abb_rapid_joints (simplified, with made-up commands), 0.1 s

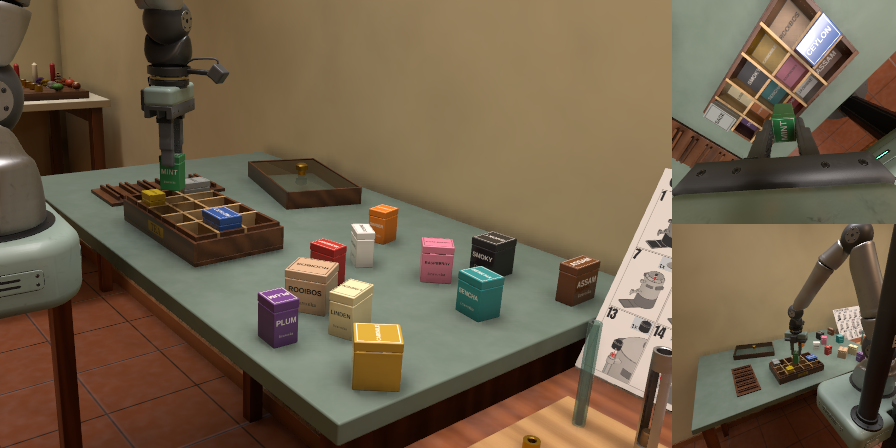R joints -16 15 14 131 -7 35 78, 364 174 142, 0 -1 -100, -69 -73 0, 29. Torso joints 531. Base. Camera -101 -936 411, 56 77 -31, 81 -58 4
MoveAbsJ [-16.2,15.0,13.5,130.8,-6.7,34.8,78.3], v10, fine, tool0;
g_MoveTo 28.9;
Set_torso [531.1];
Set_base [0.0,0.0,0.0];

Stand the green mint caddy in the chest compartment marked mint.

MoveAbsJ [-25.7,16.6,10.0,128.0,-4.6,35.7,104.9], v400, fine, tool0;
g_MoveTo 0.0;
Set_base [0.0,-0.1,0.0];
